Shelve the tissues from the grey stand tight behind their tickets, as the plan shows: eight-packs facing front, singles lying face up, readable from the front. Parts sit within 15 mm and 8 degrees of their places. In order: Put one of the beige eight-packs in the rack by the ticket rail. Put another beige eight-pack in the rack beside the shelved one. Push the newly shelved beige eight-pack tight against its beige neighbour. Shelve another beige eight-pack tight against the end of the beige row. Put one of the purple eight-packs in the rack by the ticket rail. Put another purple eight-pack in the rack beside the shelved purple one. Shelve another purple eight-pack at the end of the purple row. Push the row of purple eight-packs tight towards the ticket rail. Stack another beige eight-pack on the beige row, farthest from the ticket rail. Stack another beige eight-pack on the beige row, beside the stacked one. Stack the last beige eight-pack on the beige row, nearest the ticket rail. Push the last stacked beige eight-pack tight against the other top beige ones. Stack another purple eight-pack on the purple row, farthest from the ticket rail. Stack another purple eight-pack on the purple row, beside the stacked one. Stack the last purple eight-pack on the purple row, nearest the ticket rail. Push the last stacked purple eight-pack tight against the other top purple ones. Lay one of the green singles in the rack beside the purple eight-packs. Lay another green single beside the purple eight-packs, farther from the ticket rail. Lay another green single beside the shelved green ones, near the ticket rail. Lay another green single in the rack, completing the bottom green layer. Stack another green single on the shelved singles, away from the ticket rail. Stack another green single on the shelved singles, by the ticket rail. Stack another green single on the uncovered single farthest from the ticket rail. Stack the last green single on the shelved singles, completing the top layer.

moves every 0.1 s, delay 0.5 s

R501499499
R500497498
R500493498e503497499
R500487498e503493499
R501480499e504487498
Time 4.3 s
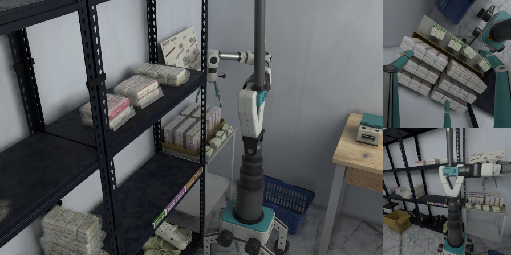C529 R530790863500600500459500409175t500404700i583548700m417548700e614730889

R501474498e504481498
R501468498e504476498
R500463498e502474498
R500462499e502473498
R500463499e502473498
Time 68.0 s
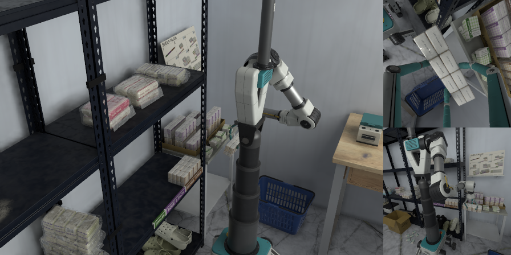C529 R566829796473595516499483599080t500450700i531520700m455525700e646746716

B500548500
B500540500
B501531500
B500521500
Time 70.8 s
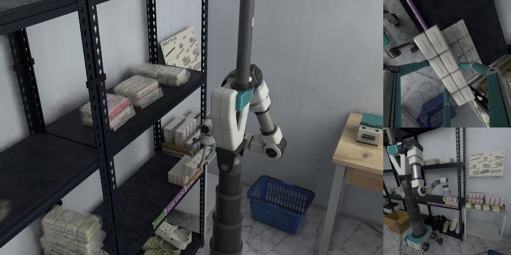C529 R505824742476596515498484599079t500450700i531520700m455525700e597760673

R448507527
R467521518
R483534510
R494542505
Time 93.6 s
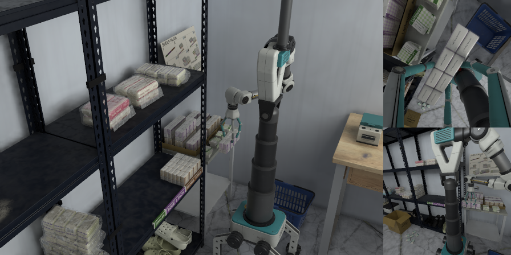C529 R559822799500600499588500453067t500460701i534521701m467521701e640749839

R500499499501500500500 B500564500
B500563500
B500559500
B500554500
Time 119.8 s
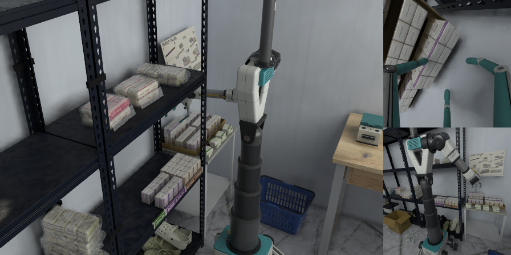C529 R469813855450583526427444538104t500441700i551529700m450529700e585745790

R501517498
R501509499
hold
hold
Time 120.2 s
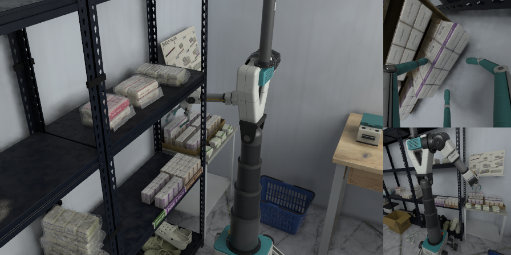C529 R469822855450583526426444538104t500441700i551529700m450529700e583747788

Rm499500499
R501499498
hold
hold
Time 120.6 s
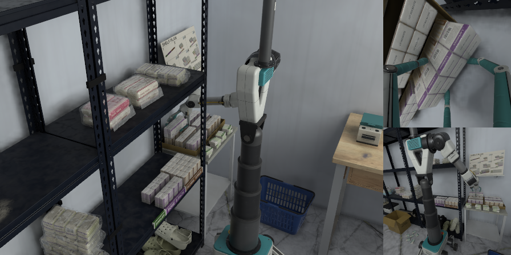C529 R469829855450583526426444538105t500441700i551530700m449530700e580748787

R501498498
Ri500499500
R501498498
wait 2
Rt500523500i478487499m519489500
Ri480488500
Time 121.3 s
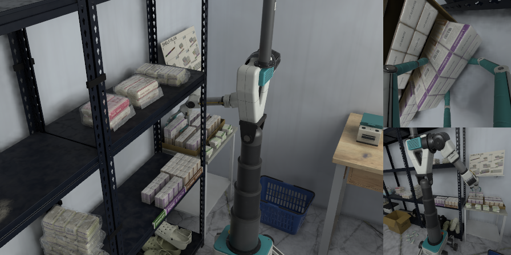C529 R470829855450583526426444538105t500441700i551530700m449530699e580748787

Rt500523499i479487498m518489500
Rt500524497i481486497m516488499
Rt500526495i482484496m516485498
Rt500526495i485481497m514482498
Ri490478496m512480496
Rt500526495i493476496m510478495
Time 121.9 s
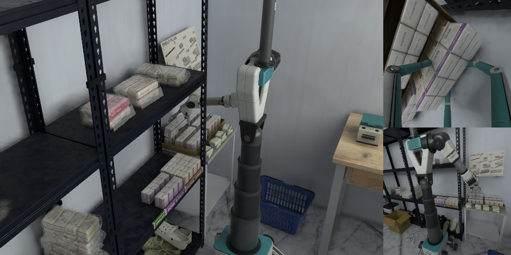C529 R470829855451583526426444538083t500451700i539524700m459526699e581748787

Ri494476495m506478495
hold
hold
hold
R501484498
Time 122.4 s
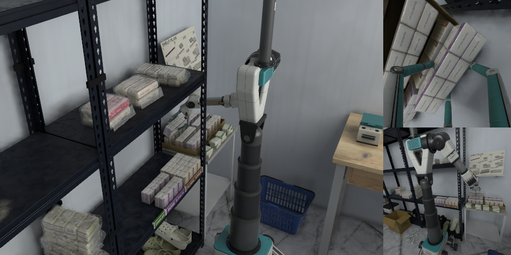C529 R470829855451583526426444538064t500459700i530522700m469521701e581748786

R501472498
R500470499
R500479499
hold
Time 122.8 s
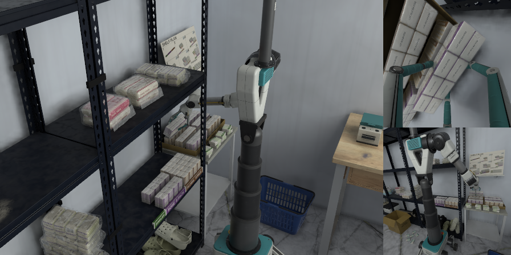C529 R470829855450583526427444538064t500457700i530519699m469519699e581748787

R500495498
hold
hold
R518498491499490499500
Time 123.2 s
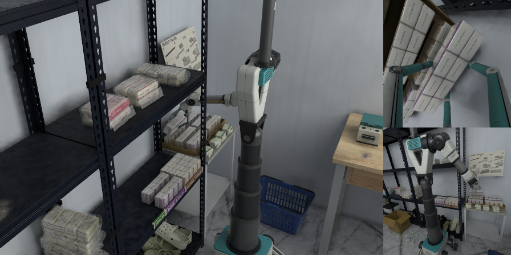C529 R470824855450583526427444538064t500456701i531518699m469518699e583747788

R536498483498480497500
R557497475498465493500
R568496469498454491500
R572497466499446489500
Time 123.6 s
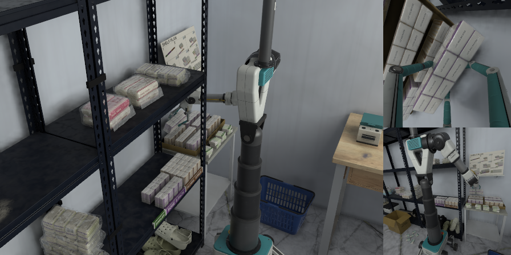C529 R470822855451583526426444538064t500456701i531518699m469518699e583747788

R572497465500442488500
R569497464501439488500
R566495465503438488500
R563496466505438489500
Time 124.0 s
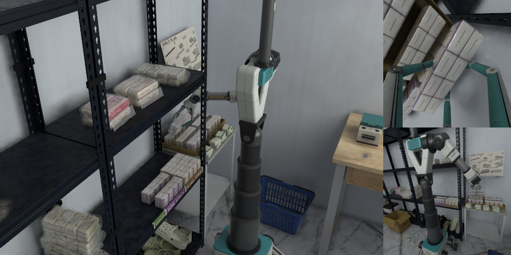C529 R478822850449585517420447526064t500456701i531518699m469518699e593744793

R561496467506438490500
R560497466507438492500
R560496466508439494500
R561497465509439495500
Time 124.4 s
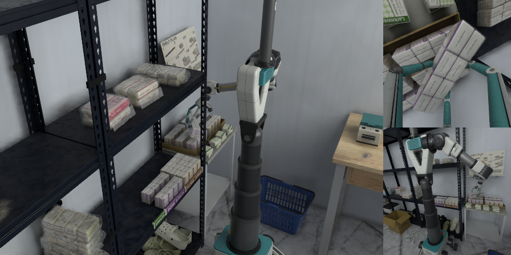C529 R500822839459590490413457476064t500456701i531518699m469518699e608729804

R561497465509439497500
R563498463507439498500
R563498462505439500500
R562498455503440500500
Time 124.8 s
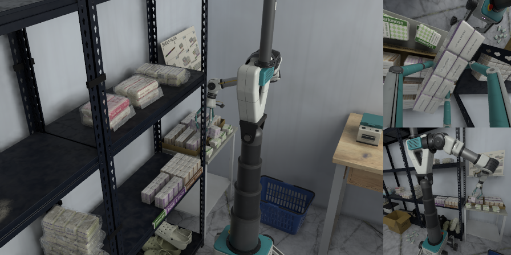C529 R520822827481595476443469424064t500456701i531518699m469518699e613719809

R558498447501441500500
R543498435499444500500
R525498425499449500500
R501499419499459500500
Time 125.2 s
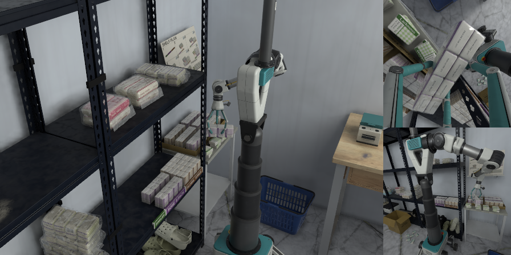C529 R540822817500598480502480402064t500456701i531518699m469518699e621710812

R483499417499469500500
R474498427500481500500
R474498441
R482498462
